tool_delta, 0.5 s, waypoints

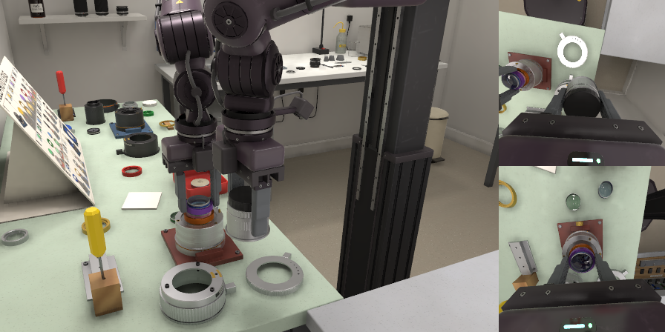R -86 374 696, -1 100 0, 92 1 40, 49. L 0 314 544, 0 100 0, 46 0 -89, 58. Base. Camera 471, 0 40 92, 100 -1 0

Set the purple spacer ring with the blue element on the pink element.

R501501506500500500513 L500500500500500500482 B500500500
